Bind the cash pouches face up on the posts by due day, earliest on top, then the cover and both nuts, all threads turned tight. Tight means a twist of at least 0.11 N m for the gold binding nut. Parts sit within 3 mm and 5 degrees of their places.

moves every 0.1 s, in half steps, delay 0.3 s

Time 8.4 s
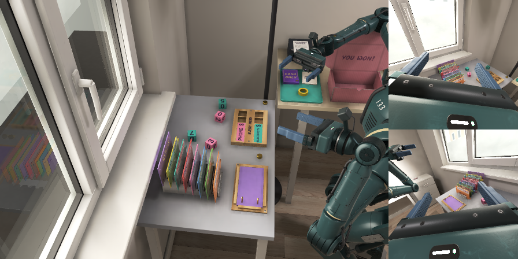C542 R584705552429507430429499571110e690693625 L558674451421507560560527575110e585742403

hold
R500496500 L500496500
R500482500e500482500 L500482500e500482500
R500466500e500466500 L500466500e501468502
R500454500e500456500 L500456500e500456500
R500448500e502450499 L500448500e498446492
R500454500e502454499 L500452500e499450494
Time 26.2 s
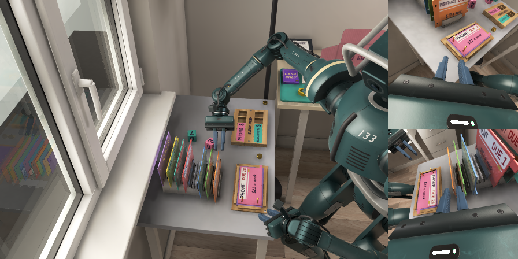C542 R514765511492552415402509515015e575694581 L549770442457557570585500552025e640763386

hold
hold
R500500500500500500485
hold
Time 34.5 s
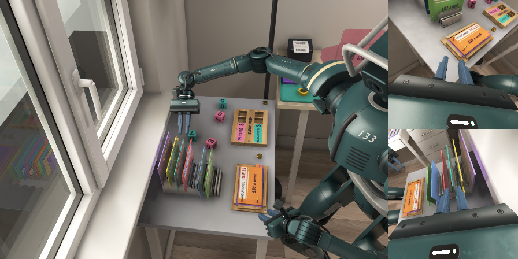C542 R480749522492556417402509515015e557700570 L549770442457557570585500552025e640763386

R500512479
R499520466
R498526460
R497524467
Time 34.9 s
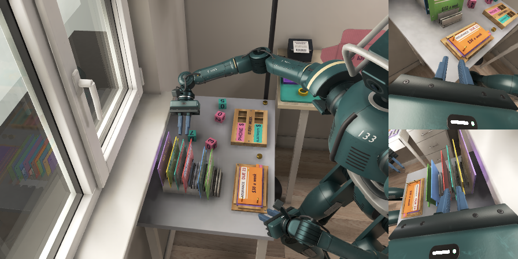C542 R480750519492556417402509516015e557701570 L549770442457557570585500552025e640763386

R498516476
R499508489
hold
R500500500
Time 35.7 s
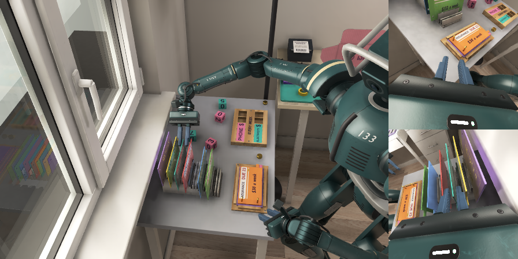C542 R480755512492555417402510515013e555703567 L549770442457557570585500552025e640763386

hold
hold
R500486500
R497466499503500501500
R493436499
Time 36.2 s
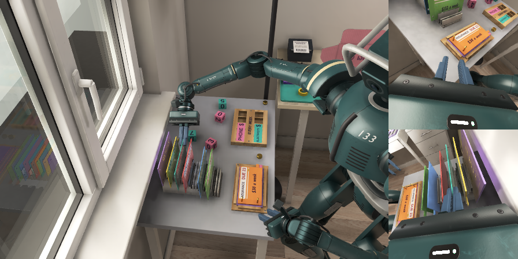C542 R480755512492555417402510516002e555703568 L549770442457557570585500552025e640763386

R494416501
R503414501500500496500
R515428498499500489500
R534458495498502476500
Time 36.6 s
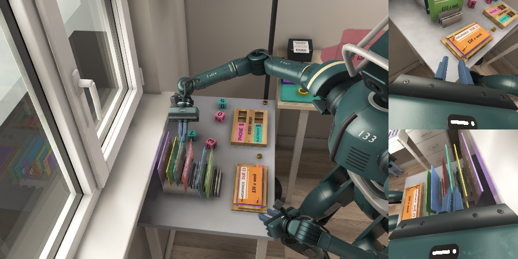C542 R479745512492556418402509516002e556699569 L549770442457557570585500552025e640763386

R552492491498504464500
R565514489498504455500
R571528487497504449500
R578538488497506446500e519498512
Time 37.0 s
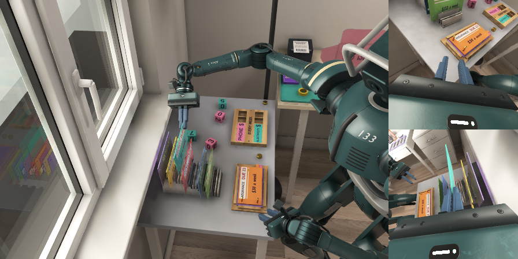C542 R484732511498556417404522517002e559695572 L549770442457557570585500552025e640763386

R582542486497506446500e519498512
R584546487498506448500e519500512
R586550486498504448500
R583548485498504448500
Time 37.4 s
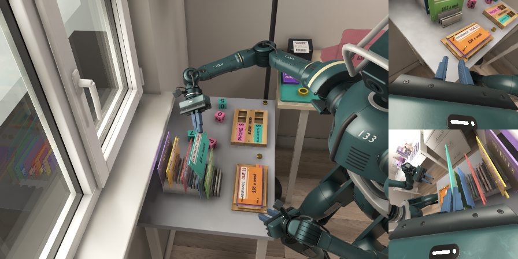C542 R500739508516552416420557520002e563695575 L548770442457557570585500552025e640763386

R582550486498504448500
R575550487498506448500
R569550488498506448500
R559548490497506451500
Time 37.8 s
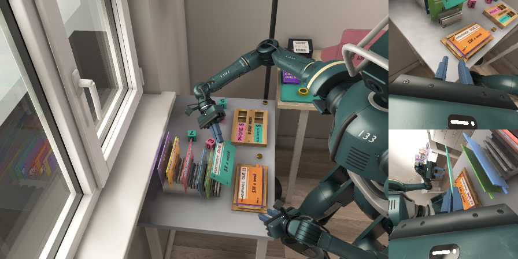C542 R519749505532541415450584522002e566697577 L549770442457557570585500552025e640763386

R548542491498504455500
R534534495499502466500
R521528497501502477500
R514518497501502486500
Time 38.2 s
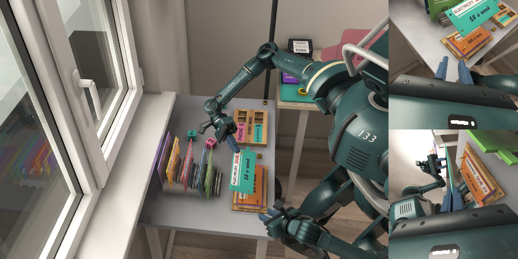C542 R534760503541526412487597522002e566702575 L549770442457557570585500552025e640763386

R508510498501500493500
hold
hold
hold
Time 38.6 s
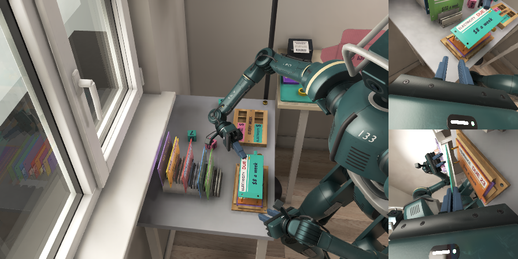C542 R538765502543519412503597522002e565705574 L549770442457557570585500552025e640763386

R498504501500502500500
R498508501
R498512501
R498514501
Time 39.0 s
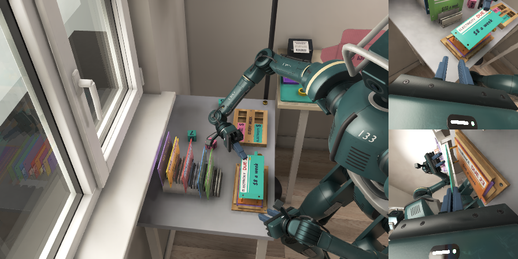C542 R538766502543519412504597523002e565705574 L549770442457557570585500552025e640763386

R499518498500502500500
R499518498503502501500
R500516500504500500500
R500512500504500500500
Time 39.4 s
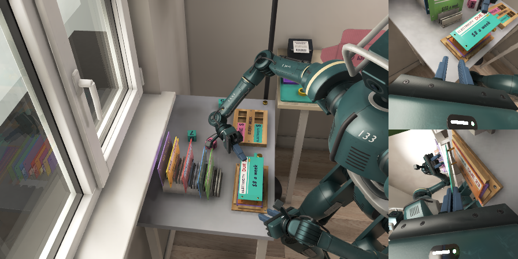C542 R538769502542519411504597522002e564707573 L549770442457557570585500552025e640763386

R500508500
hold
hold
hold
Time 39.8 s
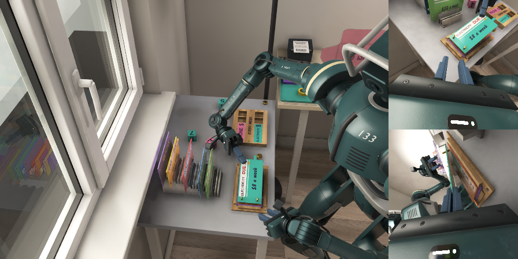C542 R538772502542521412504597525002e563708572 L549770442457557570585500552025e640763386

R500498500500500500514
hold
R500500500
hold
hold
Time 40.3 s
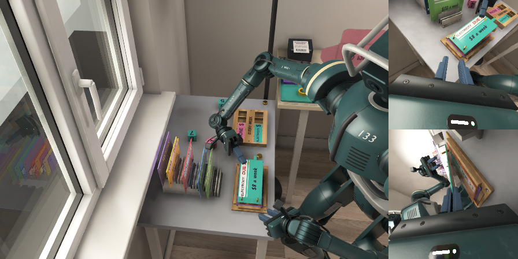C542 R538772502542521412504597525011e563708572 L549770442457557570585500552025e640763386

hold
R500500500504500500524
R500502500511500499500
R499506498519500496500
R498508497529500495500
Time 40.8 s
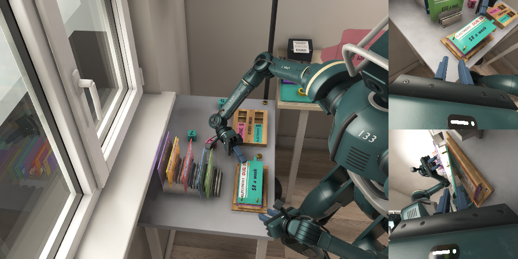C542 R538772502542521412504597525020e564707572 L549770442457557570585500552025e640763386

R499510498536500495500
R499510503536500495500
R499508514532500496500
R501506530523500496500
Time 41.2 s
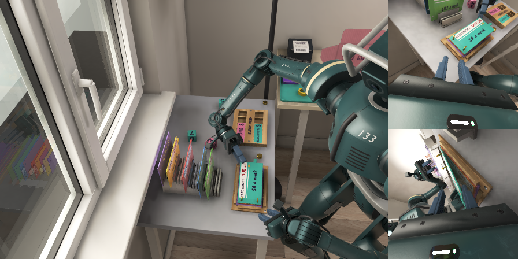C542 R538773501543535417507591542040e564704574 L549770442457557570585500552025e640763386

R502496540513498502500
R500480548502496515500
R494464547495492528475
R484452541492486539500
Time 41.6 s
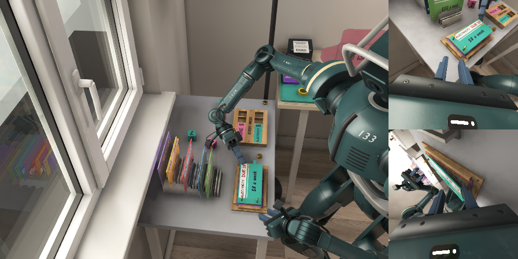C542 R538775506544551426509580560040e566700576 L549770442457557570585500552025e640763386

R472448532490484547500
R464452525489484550500
R455460521489484550500
R447468516487484551500
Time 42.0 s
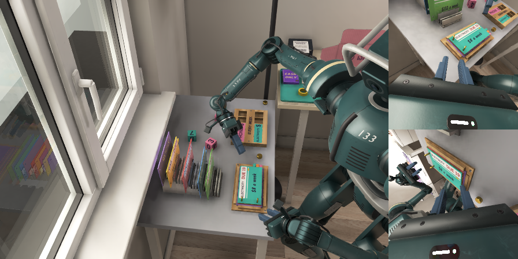C542 R535766516537558427485581557023e574693581 L549770442457557570585500552025e640763386

R442476512487484551500
R440482508489484550500
R440488504490484552500
R441492501490484552500
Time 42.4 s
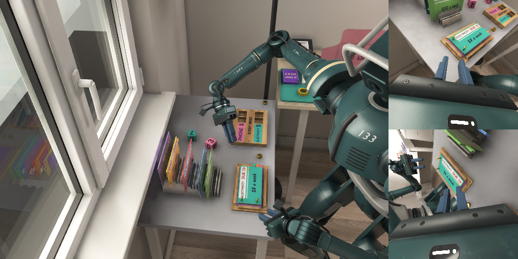C542 R525758520522563425448572545015e576690582 L549770442457557570585500552025e640763386

R442496499490484552500
R447500496489482550500
R457502492489484550500
R463502491490486547500
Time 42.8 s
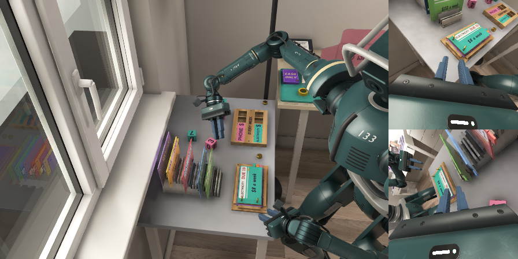C542 R511755521507562422419549532015e574692581 L549770442457557570585500552025e640763386

R474502491492488539500
R485504494496492525500
R492502498497496515500
hold
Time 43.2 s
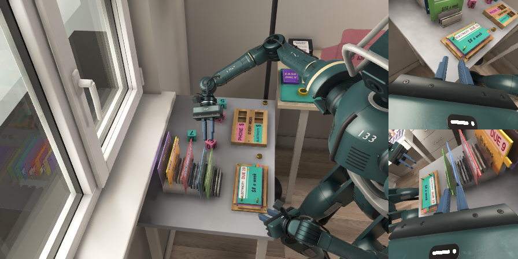C542 R502756519495556417403518518015e572694580 L549770442457557570585500552025e640763386

R499500498
hold
hold
R500506491e492496498
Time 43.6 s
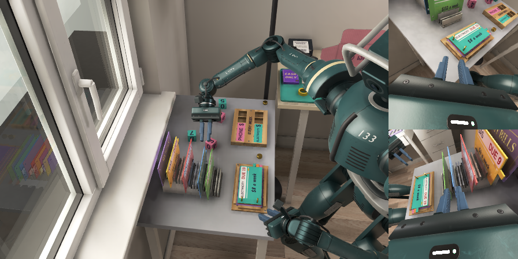C542 R501756518492554416402509515015e571694580 L549770442457557570585500552025e640763386

R498514480
R496522468499500498500
R499528462
R497522467
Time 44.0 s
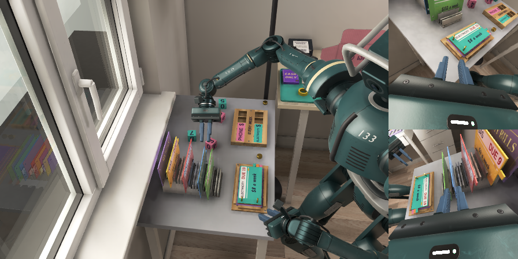C542 R500757517492554416402509515015e570694579 L549770442457557570585500552025e640763386

R498516476
R499508487
hold
R500500500
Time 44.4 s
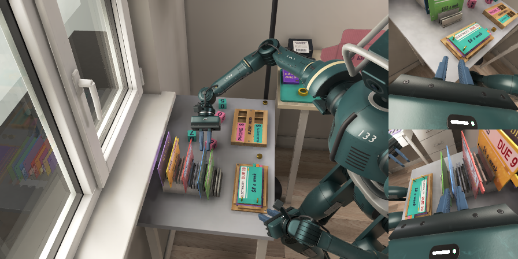C542 R500762510492554416402510515015e566697577 L549770442457557570585500552025e640763386

R500500500500500500485
hold
hold
hold
hold
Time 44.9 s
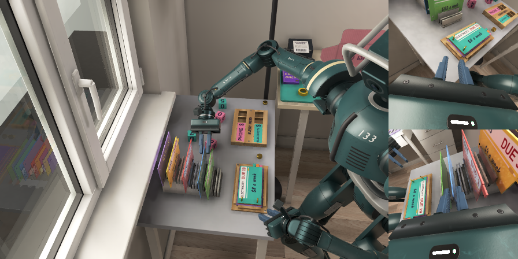C542 R500763508492554416402510515010e566697577 L549770442457557570585500552025e640763386

hold
R499482503
R498460504
R495432503
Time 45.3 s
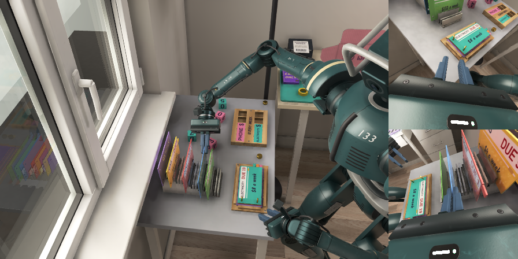C542 R500763508492554416402510516002e566697577 L549770442457557570585500552025e640763386

R494414501501500497500
R498414501499502487500
R506432499499502473500
R519460496498504460500
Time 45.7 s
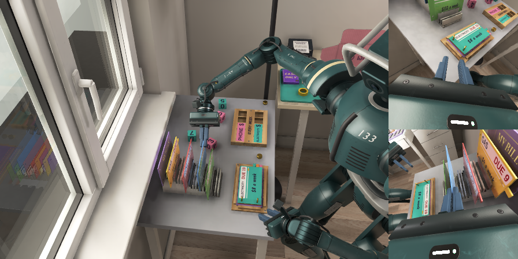C542 R499749509493554416402511516002e569693579 L549770442457557570585500552025e640763386

R531484494497506451500
R543504492497506446500
R552516491498506444500
R559526490498506444500
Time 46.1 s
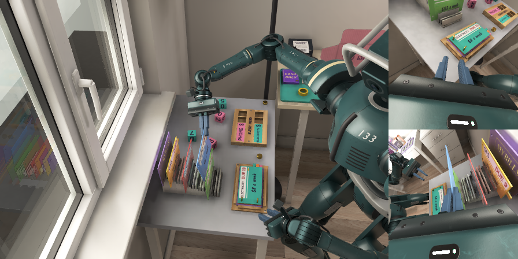C542 R503739508505554416409538519002e569692579 L549770442457557570585500552025e640763386

R563534490498506444500
R565540489497506446500
R567546488497506446500
R564548487497504446500
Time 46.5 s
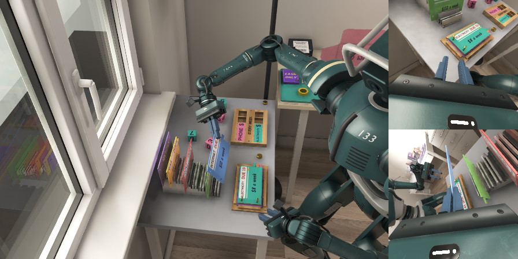C542 R515744506523546414434572522002e569693578 L549770442457557570585500552025e640763386

R560550489499504445500
R552550491498506448500e481518488
R543548492498506453500e483522487
R531540494500504463500e486524487
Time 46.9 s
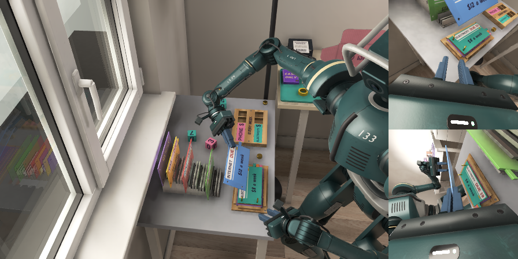C542 R529755504536533413471593523002e568697577 L549770442457557570585500552025e640763386

R523532496500502472500e490518490
R514520497500502484500
R506512499499500494500
R503506501499500498500
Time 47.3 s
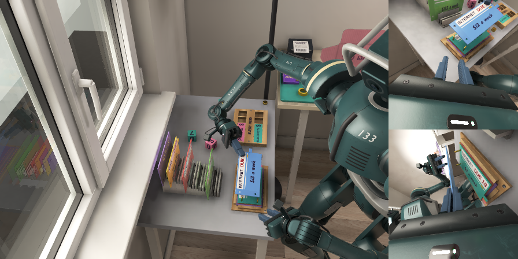C542 R537764502541520411500597522002e565701575 L549770442457557570585500552025e640763386

hold
hold
hold
R500504500
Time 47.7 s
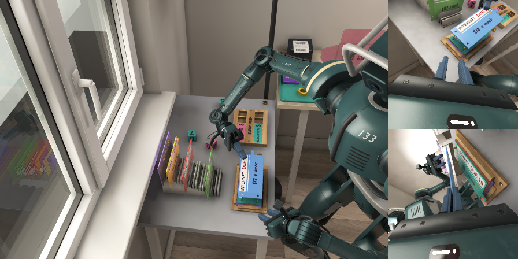C542 R538765502541519411504598522002e564703574 L549770442457557570585500552025e640763386

R499508498
R501512497
R502516499
R500518500502500499500
R500518500
